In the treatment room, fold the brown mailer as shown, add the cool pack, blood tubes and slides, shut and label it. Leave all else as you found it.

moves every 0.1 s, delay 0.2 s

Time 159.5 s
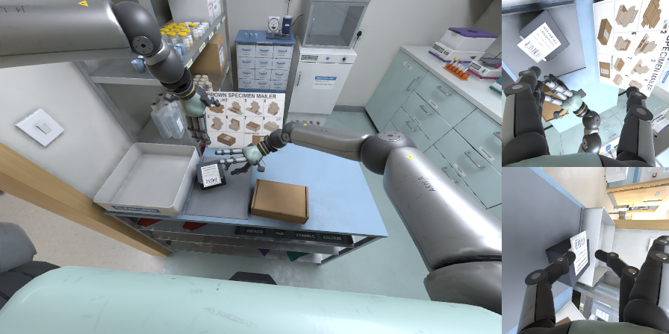C552 R480640353418547469456412484029t500475645i523600632m500523647r477603629e580570310 L466592371521591535529460587126t500576645i523426647m500426647r477425646e396514298 E505552

hold
hold
hold
hold
R501499499
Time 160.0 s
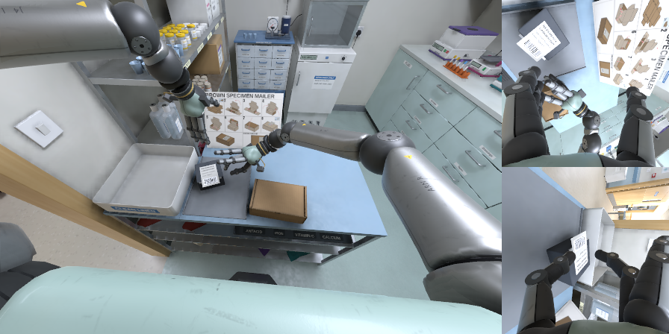C552 R478640354417547469456412484029t500475645i523600632m500523647r477603629e576570311 L464592371520591535529460587126t500576645i523426647m500426647r477425646e392515298 E505552

hold
hold
R499513497
R496527496
R494532495
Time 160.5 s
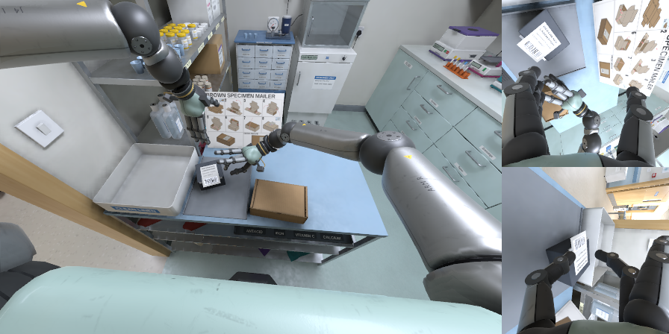C552 R478640354417547469456412484029t500475645i523600632m500523647r477603629e576570311 L464592371520591535529460587126t500576645i523426647m500426647r477425646e392515298 E505552

R492527495
R488518493
R483508492
R480502492
R482500493
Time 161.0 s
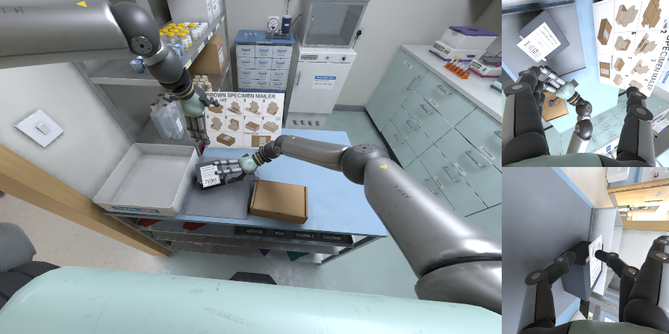C552 R473654351417547469456412484029t500475645i523600632m500523647r477603629e569579310 L464592371520591535529460587126t500576645i523426647m500426647r477425646e393515298 E505552

R486499494
R490499495
R494499496
hold
hold
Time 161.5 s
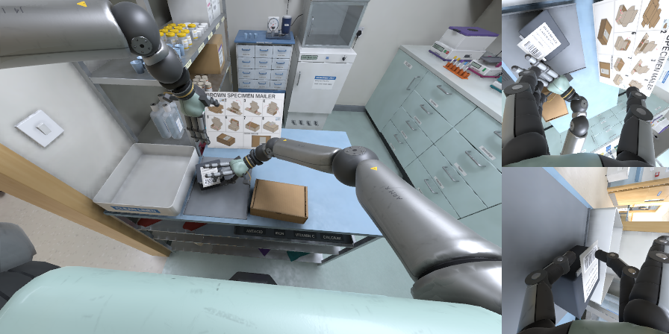C552 R465655349417547469456412484029t500475645i523600632m500523647r477603629e564580310 L464592371520591535529460587126t500576645i523426647m500426647r477425646e393515298 E505552

hold
hold
hold
R503498498
hold
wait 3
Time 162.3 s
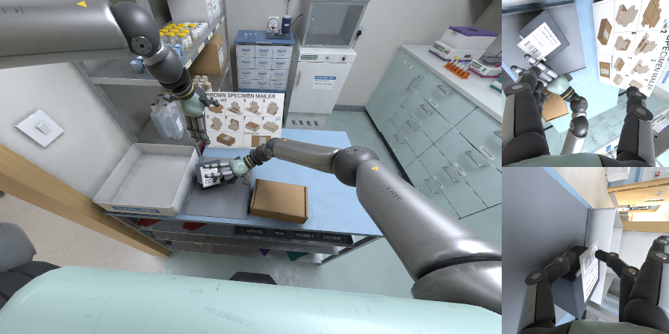C552 R465655349417547469456412484029t500475645i523600632m500523647r477603629e564580310 L464592371520591535529460587126t500576645i523426647m500426647r477425646e393515298 E505552

Rt500504500i500503498m500496500
Rt500505500m500494500
Rt500505500
Rt500505500m500494500
Rt500505500m500494500
Rt500505500m500494500
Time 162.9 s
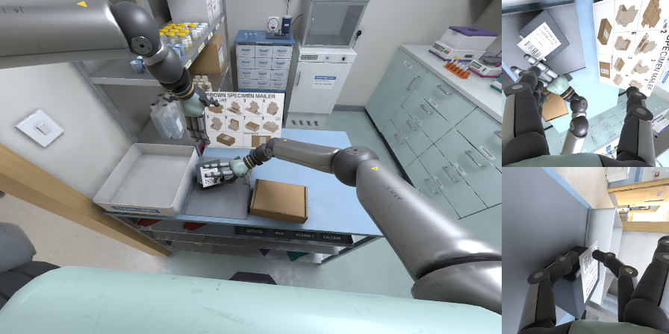C552 R465655348417547469456412484021t500479645i523602630m500518647r477603629e564580310 L464592371520591535529460587126t500576645i523426647m500426647r477425646e393515298 E505552

Rt500505500m500494500
Rt500505500m500494500
Rt500505500m500494500
Rt500505500m500494500
Rt500505500
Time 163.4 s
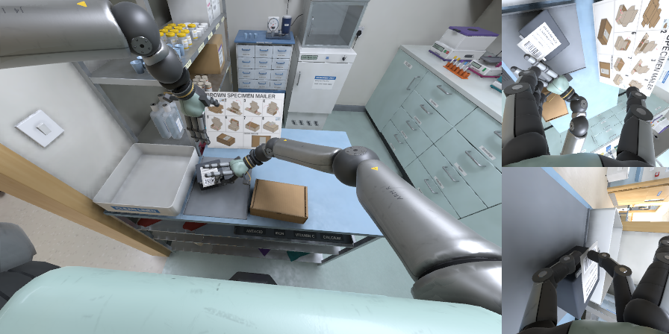C552 R465655348417547469456412484006t500486645i523602629m500510647r477603629e564580310 L464592371520591535529460587126t500576645i523426647m500426647r477425646e393515298 E505552

Rt500505500
Rt500503500m500497499
Rt500511495i500497502m500481490r500498501
Rt500521488i500494505m500466477r500496504
Rt500528481i500494505m500456465r500494505
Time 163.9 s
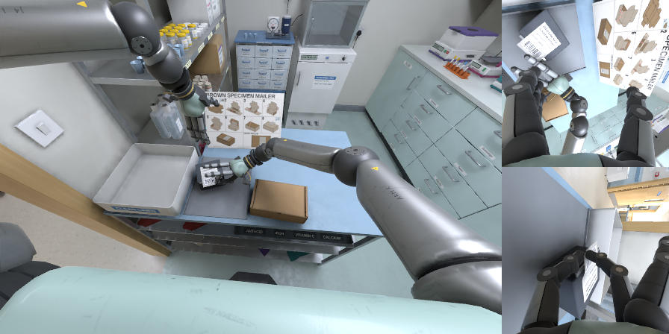C552 R465655349417547469456412484000t500491645i523602629m500507648r477603629e564580310 L464592371520591535529460587126t500576645i523426647m500426647r477425646e393515298 E505552

R501496498i500494505m500457466r500494505
R501491498t500526483i500494505r500494505 L501499499
R502481498i500493505r500494505
R502470498i500493504r500493505
R502464497i500493504
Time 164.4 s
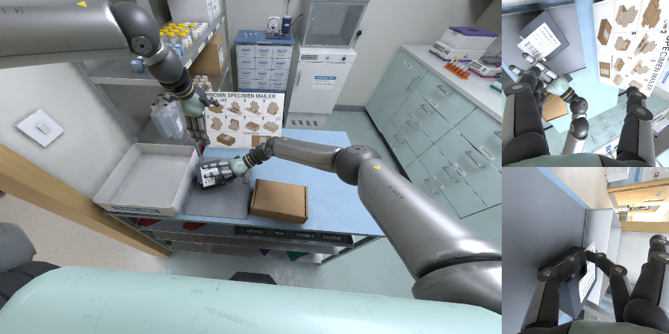C552 R465652348417547469456412484000t500494643i523594636m500504646r477595635e565580310 L464592371520591535529460587126t500576645i523426647m500426647r477425646e393515298 E505552

R501462497i500493504
R501472498i500493504r500497502
R501485499i500493504r500497502
Ri500493503r500497502
hold
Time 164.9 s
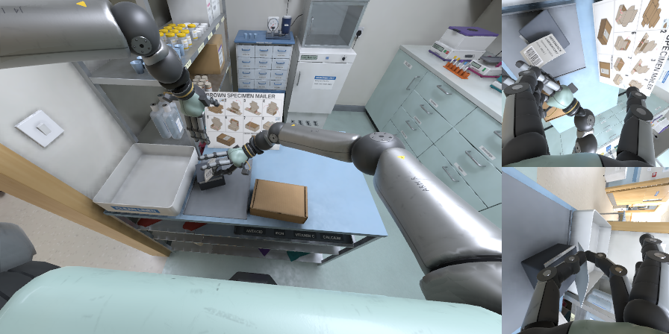C552 R465636348417547469456412484000t500494643i523584642m500504646r477588640e573571312 L464592371520591535529460587126t500576645i523426647m500426647r477425646e393515298 E505552

hold
R525495495501505499500e530494496
R550491491501510498500e561492487
R563488490501512498500
R562490487500512498500 L506500496
